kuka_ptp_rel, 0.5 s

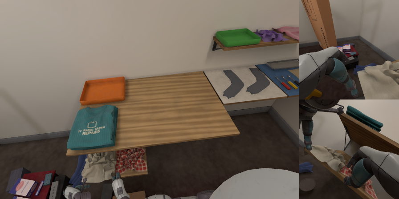R joints 54 4 -68 82 -52 -75 88, 692 162 532, 57 -11 -81, 80 -13 58, 36, tips 21 30 153, 30 86 155, 6 86 155. L joints 45 27 -15 83 -5 -55 94, 814 410 508, 44 -22 -87, -46 -89 -1, 105, tips 21 3 153, 30 -122 155, 6 -123 155. Torso joints 344. Base. Camera 249 92 1660, 63 -32 -71, -51 -86 -6

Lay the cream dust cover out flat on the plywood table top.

R: GRIP(35.8)
L: PTP_REL {A1 -3.96, A2 -0.72, A3 3.00, A4 -0.10, A5 -2.02, A6 7.81, A7 4.48}
L: GRIP(77.5)
L: SET_thumb({thumb_x 0.2, thumb_y -5.1, thumb_z -0.2})
L: SET_index({index_x 0.2, index_y 17.5, index_z 0.0})
L: SET_middle({middle_x 0.1, middle_y 17.4, middle_z 0.0})
